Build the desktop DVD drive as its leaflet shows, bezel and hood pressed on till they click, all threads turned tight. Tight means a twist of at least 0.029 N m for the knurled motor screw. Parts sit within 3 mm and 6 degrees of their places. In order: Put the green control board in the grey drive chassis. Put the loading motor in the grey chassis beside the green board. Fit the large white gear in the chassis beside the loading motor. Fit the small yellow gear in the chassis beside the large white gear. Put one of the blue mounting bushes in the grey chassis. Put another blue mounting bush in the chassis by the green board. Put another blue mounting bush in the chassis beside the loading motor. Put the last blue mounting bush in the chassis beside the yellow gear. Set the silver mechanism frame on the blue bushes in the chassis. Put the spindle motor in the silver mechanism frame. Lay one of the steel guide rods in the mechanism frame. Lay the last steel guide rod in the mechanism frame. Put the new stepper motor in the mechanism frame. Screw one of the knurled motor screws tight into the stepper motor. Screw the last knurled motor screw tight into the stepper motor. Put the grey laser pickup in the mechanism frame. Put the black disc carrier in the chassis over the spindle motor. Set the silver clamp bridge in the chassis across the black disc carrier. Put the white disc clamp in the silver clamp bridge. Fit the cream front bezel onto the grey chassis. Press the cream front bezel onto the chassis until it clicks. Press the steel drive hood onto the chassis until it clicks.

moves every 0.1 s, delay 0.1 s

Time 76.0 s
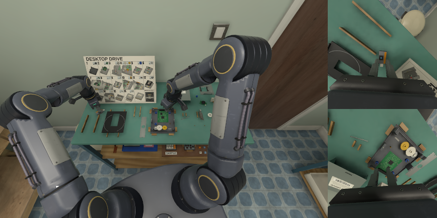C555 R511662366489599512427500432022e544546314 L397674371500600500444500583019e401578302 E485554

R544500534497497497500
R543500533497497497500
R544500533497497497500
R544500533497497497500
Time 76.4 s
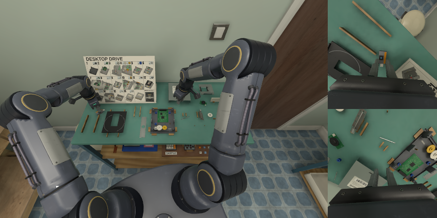C555 R527662378492599507430500429022e550550319 L397674371500600500444500583019e401578302 E485554

R543500533498497497500
R544499534498497496500
R543499532497498496500
R540500530497498497500
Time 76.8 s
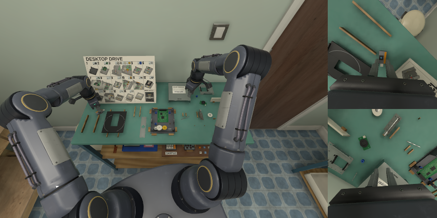C555 R545663392496600503433500426022e556558326 L397674371500600500444500583019e400578302 E485554

R535504526498498497500
R526510519499498498500
R515518511
R506523504
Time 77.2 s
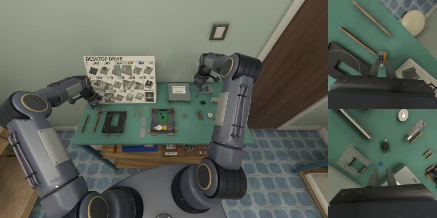C555 R558665402499600499435499424022e559568332 L397674371500600500444500583019e400578302 E485554

R501523500501500499500
R500516499
R500509499
hold
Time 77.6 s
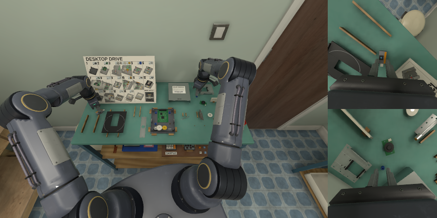C555 R559674403500600500435500424022e560574336 L397674371500600500444500583019e400578302 E485554

hold
hold
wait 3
R499505499
R499510499
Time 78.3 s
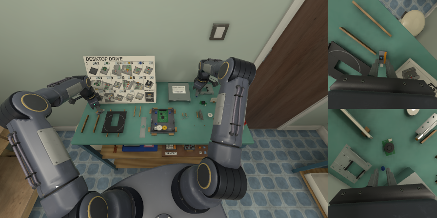C555 R559675403500600500435500424022e560575336 L397674371500600500444500583019e400578302 E485554

R499511499
R500507499
R500506499
R500504499
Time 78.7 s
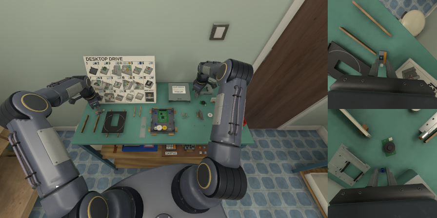C555 R558679403500600500435500424022e559577337 L397674371500600500444500583019e400578302 E485554

R500502499
hold
hold
hold
R500499499500500500478
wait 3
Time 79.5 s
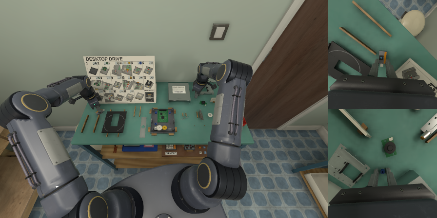C555 R558680403500600500435500424022e559577337 L397674371500600500444500583019e400578302 E485554

hold
hold
hold
hold
R500495499
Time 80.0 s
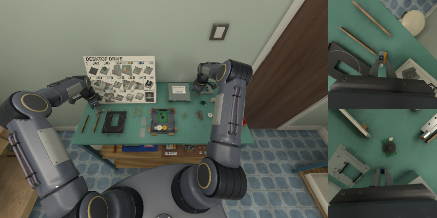C555 R558680403500600500435500424012e559577337 L397674371500600500444500583019e400578302 E485554

R499489499
R498482497500499500500
R495478493500498500500
R491477489500497500500
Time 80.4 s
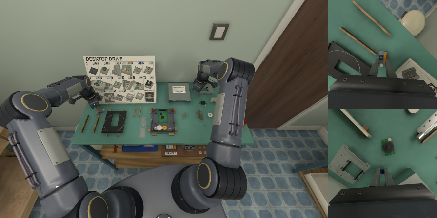C555 R558674402500600500436500423012e559573335 L397674371500600500444500583019e400578302 E485554

R486480484500496500500
R481485477499495500500
R475489470499493500500
R469493464500491500500
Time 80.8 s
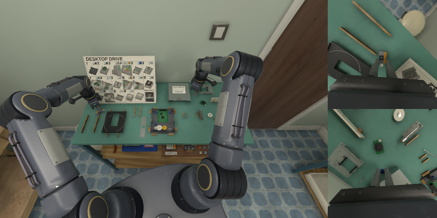C555 R551668395500600500440500420012e558566331 L397674371500600500444500583019e400578302 E485554

R465496459500489500500
R463499457500488500500
R464499457499489500500
R463499457499489501500
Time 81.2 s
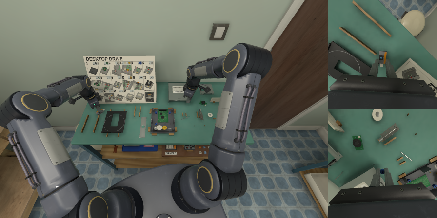C555 R537667379501600500454500411012e554556324 L397674371500600500444500583019e401578302 E485554

R464499458500489501500
R463500457500489500500
R464499458500489500500
R468500463499490500500
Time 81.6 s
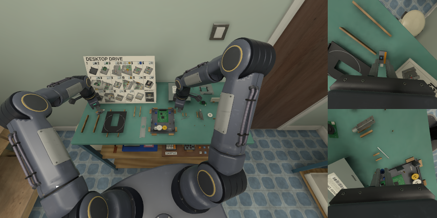C555 R522667362501600500468500405012e549549318 L397674371500600500444500583019e401578302 E485554

R473501468499491500500
R478504473500493500500
R484507479500495501500
R490511487
